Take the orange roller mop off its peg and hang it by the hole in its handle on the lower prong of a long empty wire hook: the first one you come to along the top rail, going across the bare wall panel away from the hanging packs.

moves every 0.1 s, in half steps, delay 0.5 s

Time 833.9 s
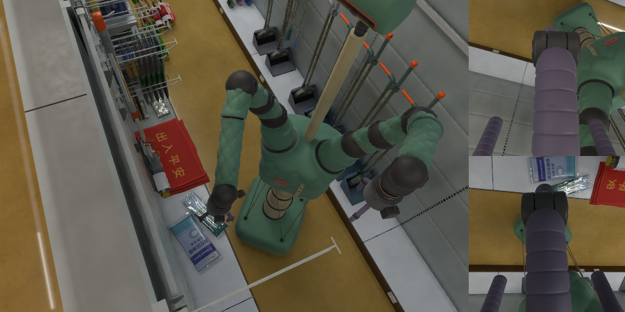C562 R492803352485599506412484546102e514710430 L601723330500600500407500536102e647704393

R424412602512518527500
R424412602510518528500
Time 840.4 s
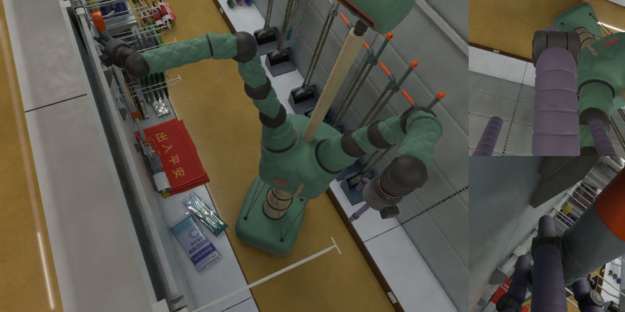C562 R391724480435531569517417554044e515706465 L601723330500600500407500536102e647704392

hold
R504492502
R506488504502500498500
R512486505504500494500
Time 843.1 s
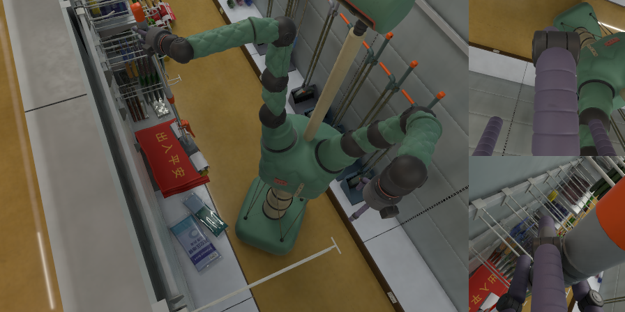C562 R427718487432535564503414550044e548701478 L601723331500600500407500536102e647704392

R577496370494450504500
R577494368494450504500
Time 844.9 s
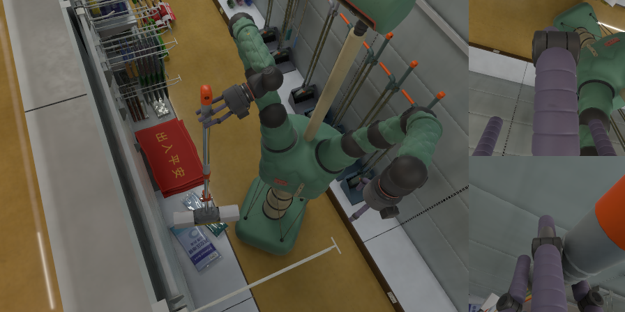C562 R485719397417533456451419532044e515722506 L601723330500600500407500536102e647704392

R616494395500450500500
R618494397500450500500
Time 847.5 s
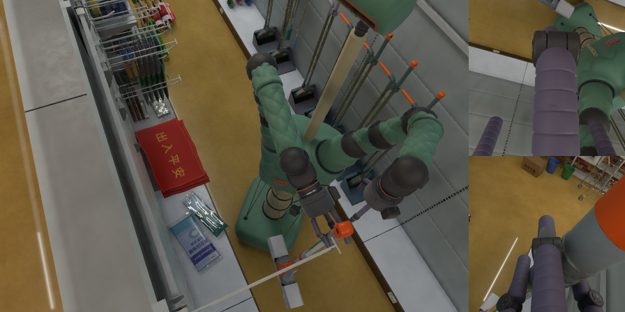C562 R578720305552537423468425442044e529702439 L602723330500600500407500536102e647704393

R500492502
hold
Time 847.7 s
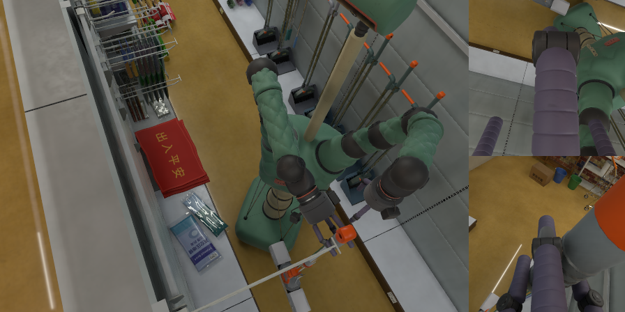C562 R580720302558535426471424442044e529703435 L602723330500600500407500536102e647704393

hold
hold
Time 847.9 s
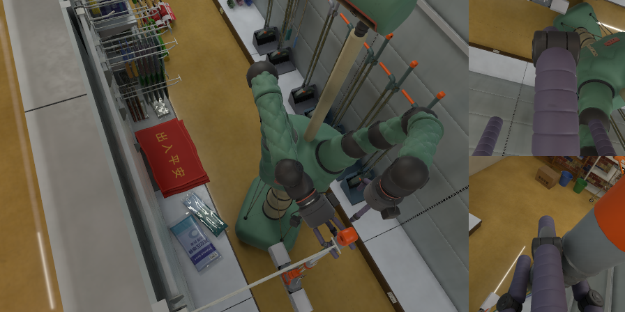C562 R580720302561535429474424440044e530704432 L602723330500600500407500536102e647704393

hold
R498496506506498500500
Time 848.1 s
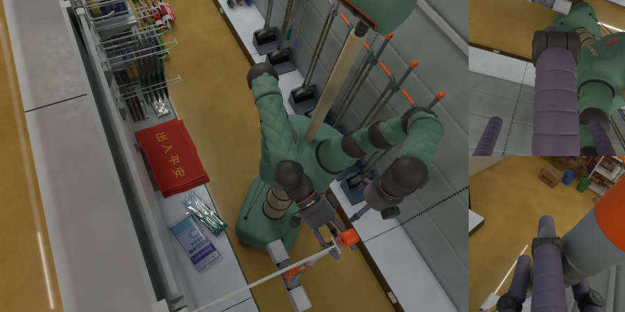C562 R580720301561536430475425439044e530704431 L602723330500600500407500536102e647704393

hold
R498494504502500496500
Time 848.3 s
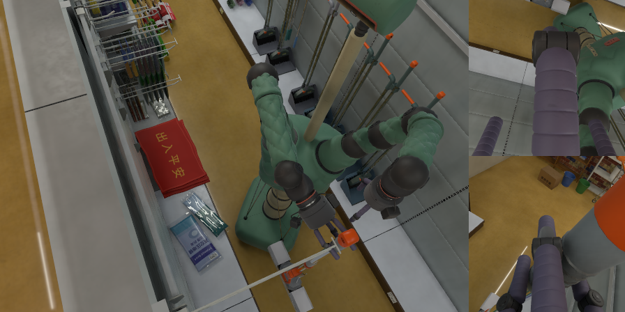C562 R580720301562535429474424440044e530704431 L602723330500600500407500536102e647704393

R494494500
R490494497500500494500
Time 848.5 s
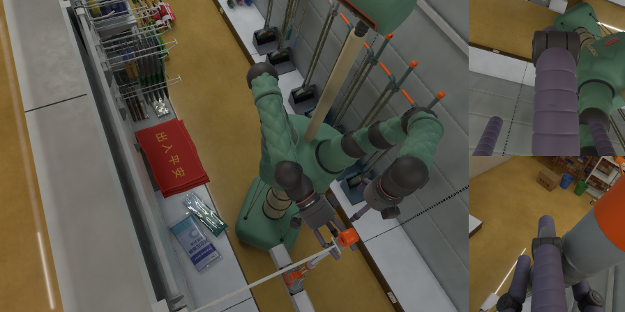C562 R580720301562534429474424441044e530704431 L602723330500600500407500536102e647704393

R486496495504500494500
R484496495508498496500
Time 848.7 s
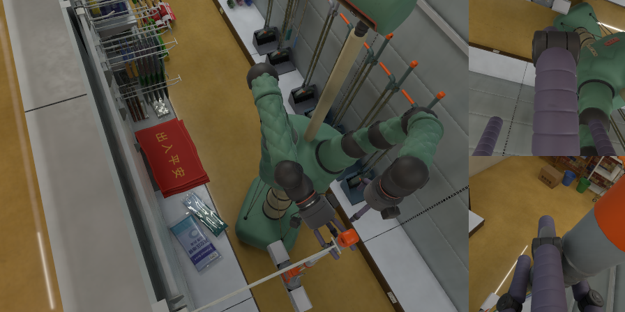C562 R580720301562536430475425439044e530704431 L602723330500600500407500536102e647704393

R482498497512498497500
R480496497514498497500
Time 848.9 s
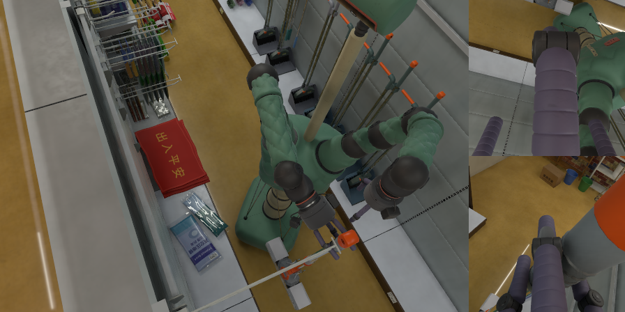C562 R580720301562537430475425438044e530704430 L602723330500600500407500536102e647704393

R478494497
R480494497
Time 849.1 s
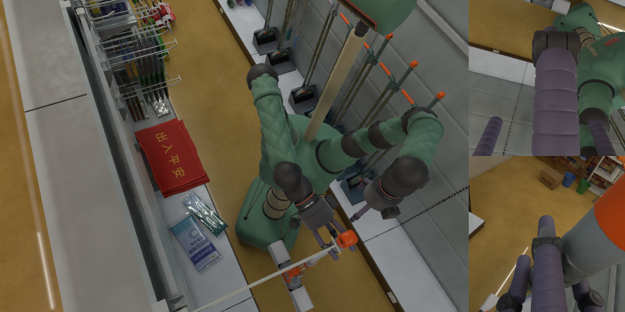C562 R579720300562534430473425440044e530705430 L602723330500600500407500536102e647704393

R482490497498502494500
R486488499498502494500
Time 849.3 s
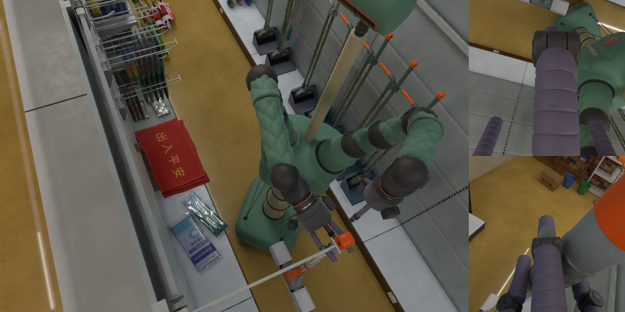C562 R578720299563535430473426439043e529705429 L602723330500600500407500536102e647704393

R486490499
R486492501506500496500
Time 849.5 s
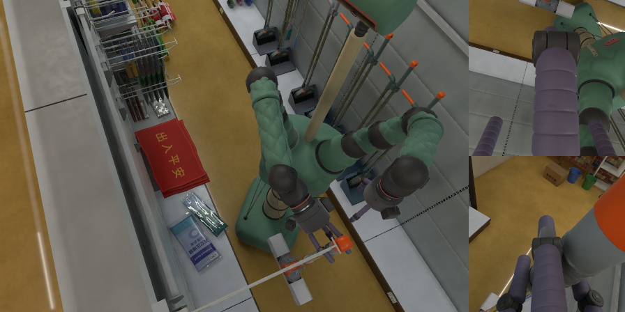C562 R577720299563538433474429435044e529705428 L602723330500600500407500536102e647704393

R484496501512498495500
R486496501
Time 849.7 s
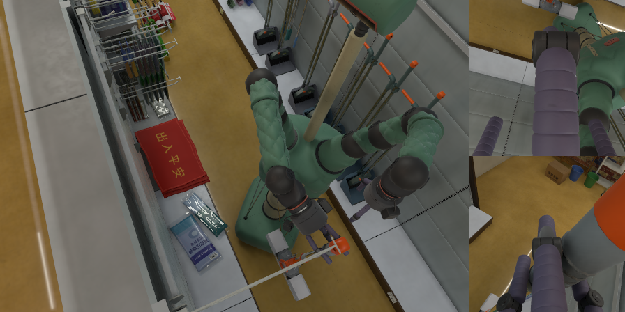C562 R575720298563539433474429434044e529706427 L602723330500600500407500536102e647704393

R490494501510500495500
hold
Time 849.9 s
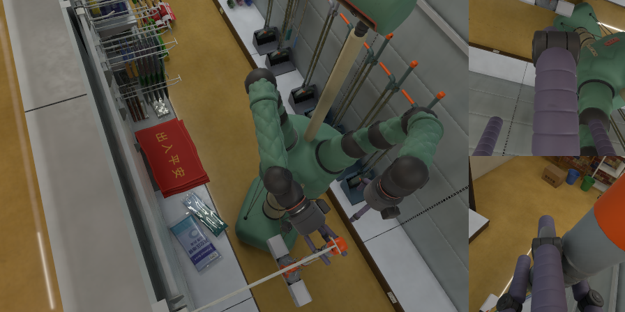C562 R574720297563536431472428437044e528706427 L602723330500600500407500536102e647704393

hold
R500492506498500496500
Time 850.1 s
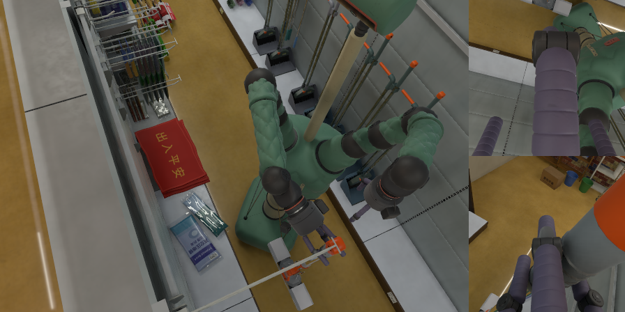C562 R573720297563536431472428437043e528706427 L602723330500600500407500536102e647704393

hold
hold
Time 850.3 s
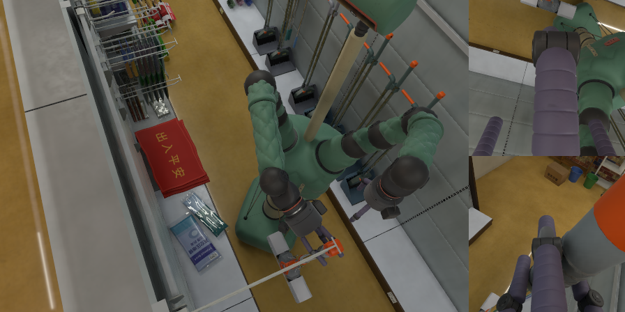C562 R571720297564539433473431433044e528707425 L602723330500600500407500536102e647704393

hold
R500496506508500498500
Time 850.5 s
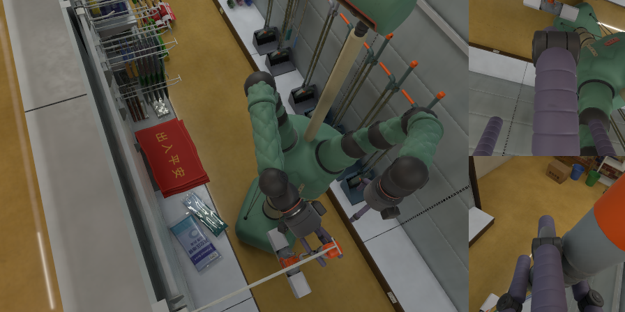C562 R571720297564539434472431433044e528707424 L602723330500600500407500536102e647704393

hold
hold
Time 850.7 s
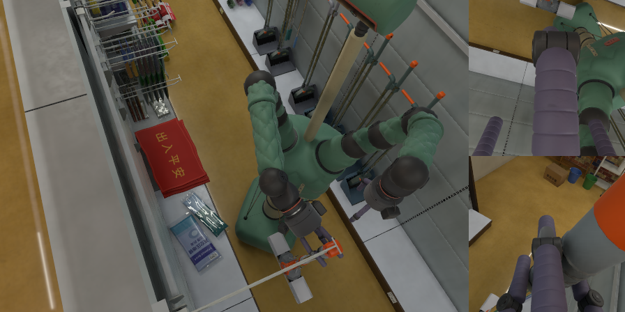C562 R571719296564537432472429435044e528707425 L602723330500600500407500536102e647704393

R496492504500500494500
R492494502
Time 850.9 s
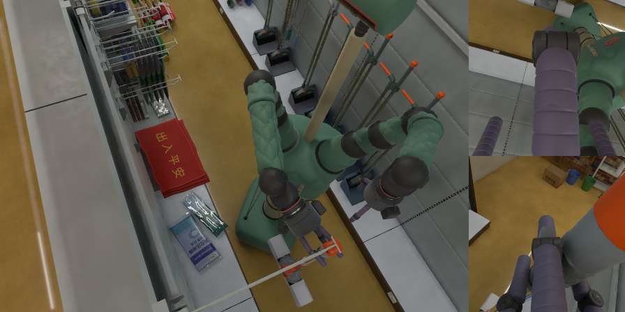C562 R571720297564536432472429435043e528707426 L602723330500600500407500536102e647704393

R486496501
R484498501508500496500
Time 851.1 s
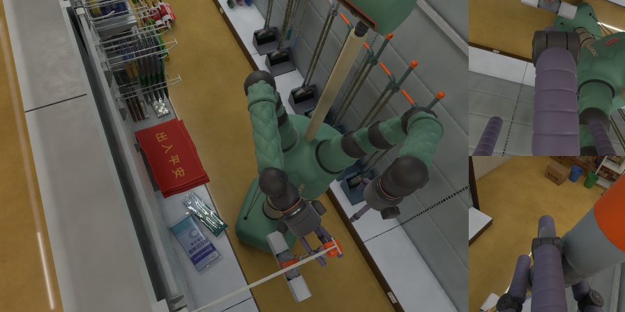C562 R571720297564539433473431433044e528707425 L602723330500600500407500536102e647704393

R478500497
R474500495510500495500
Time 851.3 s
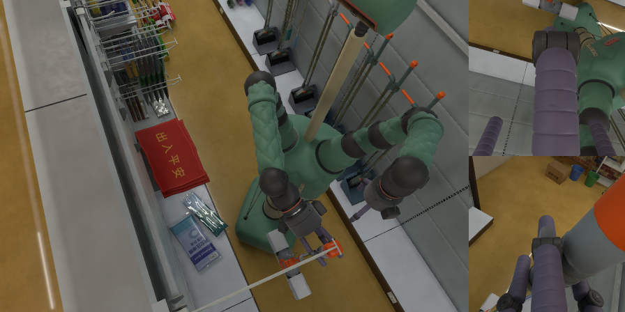C562 R571720297564538433472431434044e528707425 L602723330500600500407500536102e647704393

R467500492
R465500488500500496500
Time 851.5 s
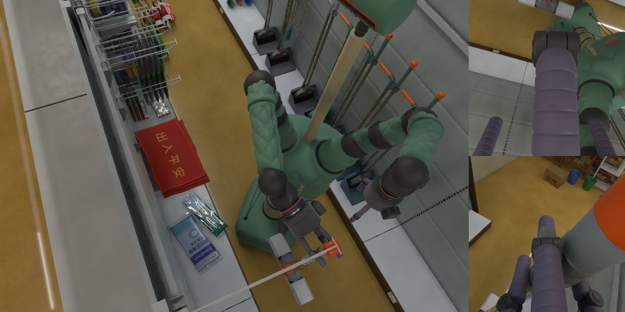C562 R571719296564536432471429435044e528707425 L602723330500600500407500536102e647704393

R463502486496500498500
R461502486494500502500
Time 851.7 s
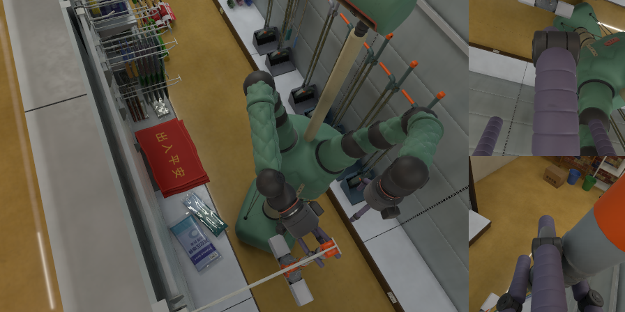C562 R569720296564537433471430435043e527707425 L602723330500600500407500536102e647704393

R459504486496500506500
R459504484498500508500
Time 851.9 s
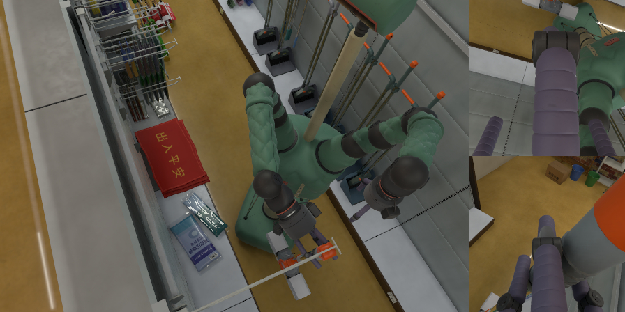C562 R567720295564539434472432432044e527708423 L602723330500600500407500536102e647704393

R457504484498500508500
R459502482496500506500
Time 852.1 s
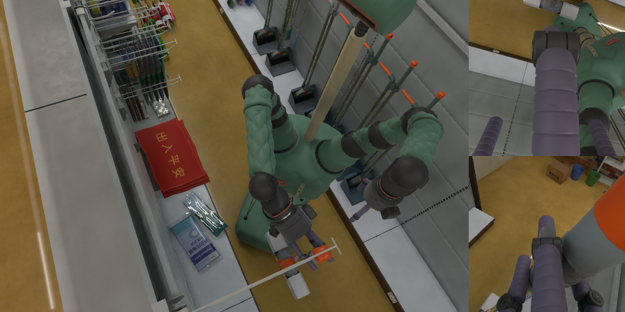C562 R564721294565538434471432433044e526708422 L602723330500600500407500536102e647704393

R459500482494500504500
R463498484492500504500
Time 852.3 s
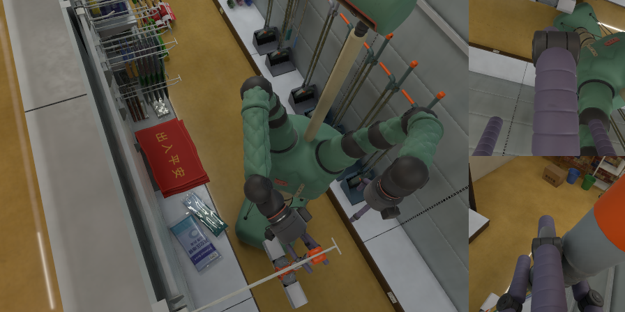C562 R561721292564536432472429436044e525709421 L602723330500600500407500536102e647704393

R467498486490500505500
R471500492494502504500
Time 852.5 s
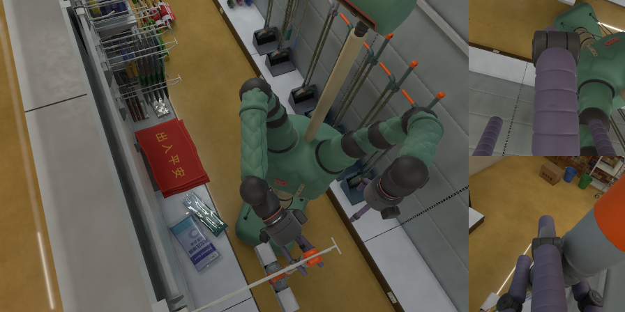C562 R558722291563538432475427436044e525710420 L602723330500600500407500536102e647703393

R478500495498502504500
R486500499500500504500
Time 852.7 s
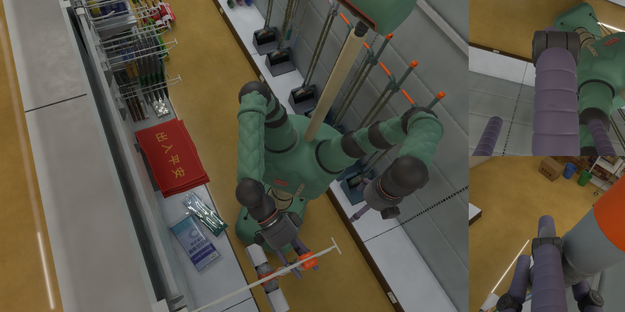C562 R554723289562539432477426437044e524711418 L602723330500600500407500536102e647703393

hold
hold
